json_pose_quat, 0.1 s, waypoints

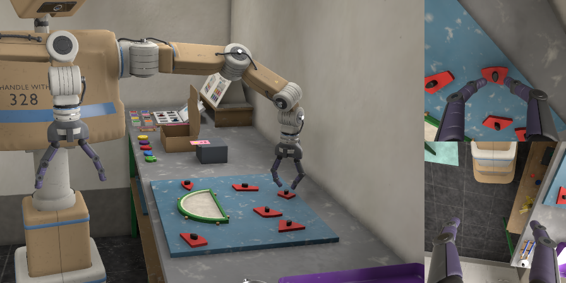R 346 23 250, 0 0 -100, 0 100 0, 126, tips 0 -74 146, 0 74 147. L 118 741 61, 0 0 -100, 77 64 0, 30, tips 0 24 146, 0 -23 147. Base. Camera 1545 -97 693, -89 35 -29, 37 93 1
{"right": {"position": [0.346, 0.023, 0.250], "rotation": [0.000, 0.000, 1.000, 0.000], "gripper": 0.126, "thumb": [0.000, -0.074, 0.146], "index": [0.000, 0.074, 0.147]}, "left": {"position": [0.118, 0.741, 0.061], "rotation": [0.000, 0.422, 0.907, -0.001], "gripper": 0.030, "thumb": [0.000, 0.024, 0.146], "index": [0.000, -0.023, 0.147]}, "base": [0.000, 0.000, 0.000]}

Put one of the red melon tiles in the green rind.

{"right": {"position": [0.347, 0.023, 0.250], "rotation": [0.001, 0.000, 1.000, 0.000]}, "left": {"position": [0.118, 0.741, 0.060], "thumb": [0.000, 0.023, 0.146]}}
